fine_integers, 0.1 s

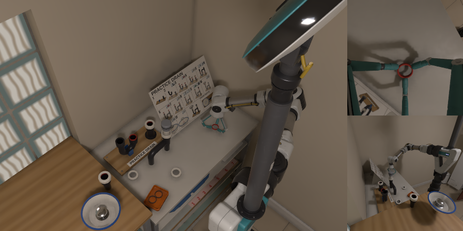R 489 -509 -11, 0 0 -100, -34 94 0, 35, tips 0 -24 166, 21 12 167, -21 12 167. Base. Camera -141 495 1522, 44 -46 -77, -72 -69 0
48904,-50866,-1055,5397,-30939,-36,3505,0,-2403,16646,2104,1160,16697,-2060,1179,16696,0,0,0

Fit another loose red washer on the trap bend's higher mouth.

48929,-50893,-17,5396,-30923,-47,2002,0,-2012,16539,1647,897,16514,-1606,918,16514,0,3,1
